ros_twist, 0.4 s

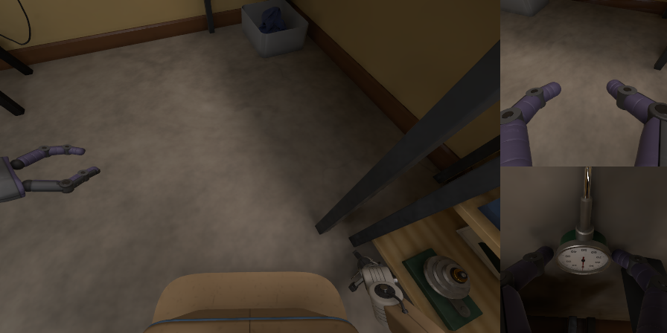R 282 -429 18, 25 -37 -90, 84 55 0, 63, tips 0 -41 146, 0 39 146. L 440 339 498, 61 -61 -50, -71 -71 0, 50, tips 0 33 146, 0 -33 147. Base. Head -1 59. Camera 206 0 866, 51 -1 -86, -1 -100 0

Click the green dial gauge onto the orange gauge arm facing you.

right_twist: {linear: {x: 0.001, y: 0.000, z: -0.002}, angular: {x: 0.00, y: 0.00, z: 0.00}}
right_gripper: {position: 0.058}
right_thumb: {thumb_x: 0.000, thumb_y: 0.013, thumb_z: 0.000}
right_index: {index_x: 0.000, index_y: -0.018, index_z: 0.000}
left_twist: {linear: {x: 0.000, y: 0.000, z: 0.000}, angular: {x: 0.00, y: 0.00, z: 0.00}}
left_gripper: {position: 0.050}
left_thumb: {thumb_x: 0.000, thumb_y: 0.000, thumb_z: 0.000}
left_index: {index_x: 0.000, index_y: 0.000, index_z: 0.000}
cmd_vel: {linear: {x: 0.000, y: 0.000}, angular: {z: 0.000}}
head: {pan: 0.00, tilt: 0.00}
